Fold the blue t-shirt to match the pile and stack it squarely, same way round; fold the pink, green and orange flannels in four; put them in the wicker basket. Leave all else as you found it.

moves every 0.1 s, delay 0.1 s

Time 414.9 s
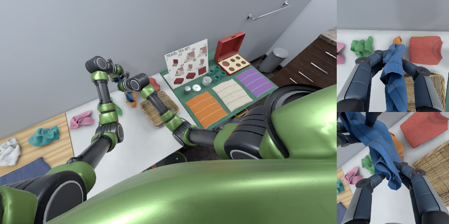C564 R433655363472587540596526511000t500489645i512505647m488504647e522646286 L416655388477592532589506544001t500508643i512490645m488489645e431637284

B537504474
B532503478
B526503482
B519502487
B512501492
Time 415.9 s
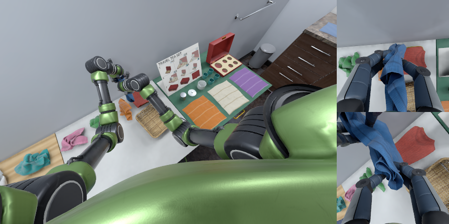C564 R433655363472587540596526511000t500489645i512505647m488504647e522646288 L416655388477592532589506544001t500508643i512490645m488489645e431637285

hold
hold
hold
hold
hold
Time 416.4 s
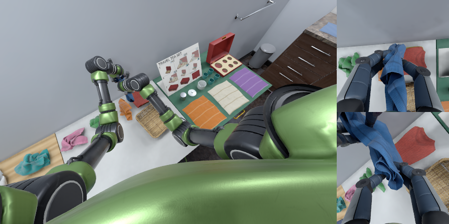C564 R433655363472587540596526511000t500489645i512505647m488504647e522646287 L416655388477592532589506544001t500508643i512490645m488489645e431636285

R501499499
hold
hold
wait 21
R501503499e499503501 L501503499e500503501
R501511499e499511501 L501511499e500510501
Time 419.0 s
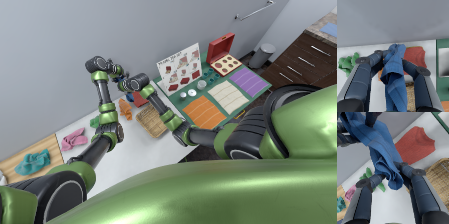C564 R433655363472587540596526511000t500489645i512505647m488504647e522646287 L416655388477592532589506544001t500508643i512490645m488489645e431636285

R501520499e500519501 L501520499e500519501
R501527499e500525500 L501527499e500525500
R501530499e500527500 L501530499e500527500
R501528499e500527501 L501528499e500527501
R501521499e498525502 L501521499e499524503
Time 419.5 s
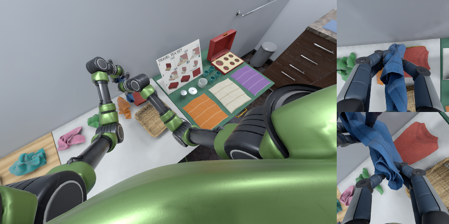C564 R433657363472587540596526511000t500489645i512505647m488504647e522646287 L416657388477592532589506544001t500508643i512490645m488489645e431637284

hold
hold
hold
hold
hold
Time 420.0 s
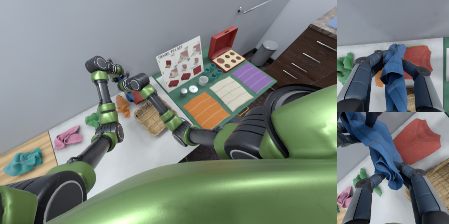C564 R433655363472587540596526511000t500489645i512505647m488504647e522646287 L416655388477592532589506544001t500508643i512490645m488489645e431636285

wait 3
R501503498 L501502498
R503506497500500501500 L501506496
R504511496499500501500 L502510494499500501500
R506513496499499502500 L503513493
R507516497498499502500 L504515494499500502500
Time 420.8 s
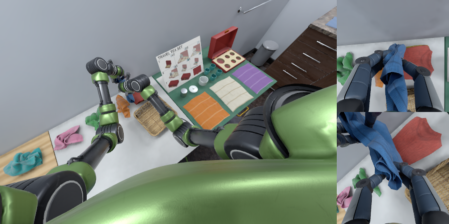C564 R434658363471587539596526511000t500489645i512505647m488504647e523647286 L416658387477592532589507544001t500508643i512490645m488489645e431638283

R508517499 L503516496499500502500
R509515502 L504515498
R509514504499500501500 L505514502499500501500
R511513507 L509513506
R513512510 L512511510
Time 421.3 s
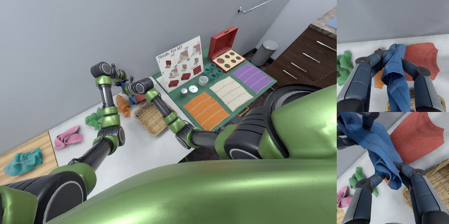C564 R437664363469588537595528512000t500489645i512505647m488504647e527649284 L417664387475592530589509544001t500508643i512490645m488489645e433639282

R514510511 L515510512
R514510511 L515510512
R513509511 L514510511
R513509511 L514509511501500500500
R513509511501500500500 L513508511
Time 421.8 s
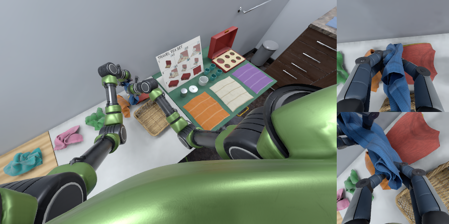C564 R442669368469588537595529512000t500489645i512505647m488504647e529649285 L423669392475592530589510544001t500508643i512490645m488489645e435637284

R514509511 L514508511
R513509511 L514508511
R513508511 L514509511
R513509511 L513509511
R513509511500500499500 L513509512
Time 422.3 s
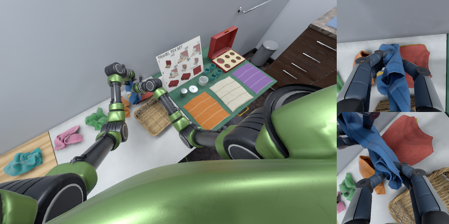C564 R447673373469587538595529512000t500489645i512505647m488504647e531649286 L428673397475592530589509545001t500508643i512490645m488489645e437635287

R512510510 L513509511
R512510510 L512510511501500499500
R511511510501501500500 L512510510
R511512510 L512511510
R511512509 L512512510
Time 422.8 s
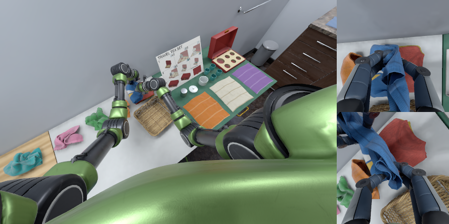C564 R452678378470587538595528512000t500489645i512505647m488504647e532649287 L433678402476592531589508545001t500508643i512490645m488489645e439633291

R511512509 L512512509
R511513509500500499500 L511512509
R510513509 L511513509
R510513508 L510513508
R509512507 L509512507
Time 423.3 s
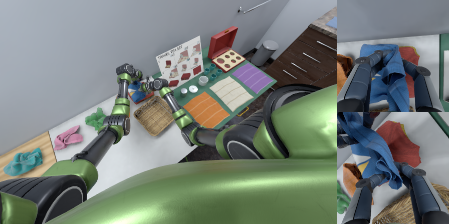C564 R457684382470588538596527512000t500489645i512505647m488504647e533649288 L438684406476592531589508545001t500508643i512490645m488489645e440629295

R508510506 L508510505
R506507504 L506508504
R503504502
hold
hold
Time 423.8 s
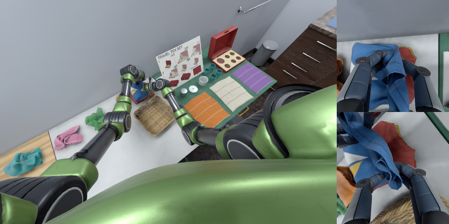C564 R459687384471588538596527512000t500489645i512505647m488504647e534649289 L441687408476592531589508545001t500508643i512490645m488489645e441627297

hold
hold
hold
L500499498
hold
hold
L499499499
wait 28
R499496498 L499496497
R498493497 L498492496
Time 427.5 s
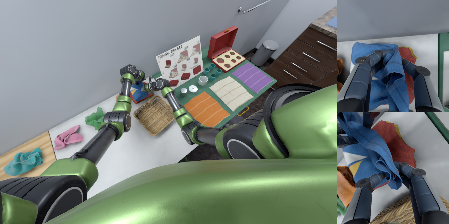C564 R459687384471588538596527512000t500489645i512505647m488504647e534649289 L440687408476592531589508545001t500508643i512490645m488489645e441627296

R495488495 L495488494
R493484493 L493484493
R491481491 L491481491
R490480490 L490480490
R489480489 L489480489
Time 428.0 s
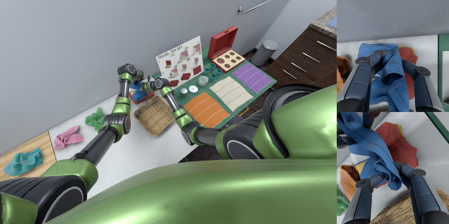C564 R457682382471588538596527512000t500489645i512505647m488504647e533649288 L438682406476592531589508545001t500508643i512490645m488489645e440630293

R489481489 L488481489
R488481488500500501500 L488482488
R487482488 L487483488
R487483488 L486483487
R486484487 L486483487
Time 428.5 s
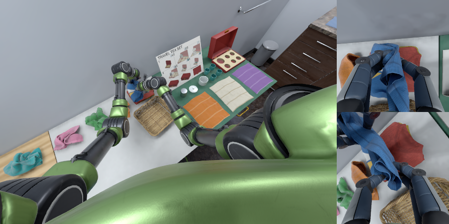C564 R452674378470587538595527512000t500489645i512505647m488504647e531649287 L433674402476592531589508545001t500508643i512490645m488489645e438633290

R486484487 L486484486
R486484486 L486484486
R486485486 L486485485
R487485485 L486485485499500501500
R487485485 L486485484
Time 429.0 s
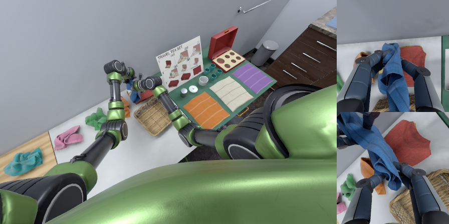C564 R445668373470587538595528512000t500489645i512505647m488504647e529648287 L427668396476592531589508545001t500508643i512490645m488489645e436635287

R488484484499500501500 L486484484
R488484484 L487484483
R488485483 L487485482
R489487482 L487487481
R489490481 L488490481
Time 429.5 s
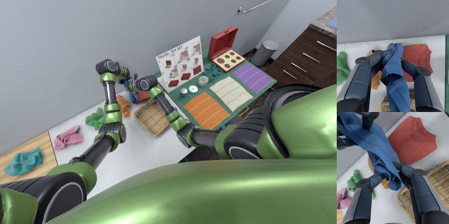C564 R440662366469588537595528512000t500489645i512505647m488504647e527648286 L421662389475592531589509545001t500508643i512490645m488489645e433638283

R490493481 L490493481
R491497481 L491497482
R494500484 L493499484
R496501486 L496501487
R498503491 L498504491
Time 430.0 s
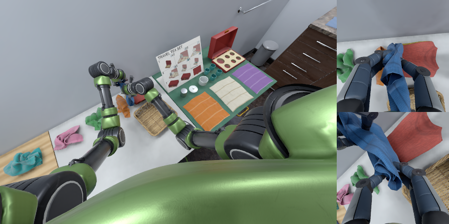C564 R436660359469588537595528512000t500489645i512505647m488504647e526649283 L417660382475592530589509545001t500508643i512490645m488489645e432640279

R500505495 L500506495
R501505498 L501505498
hold
hold
hold
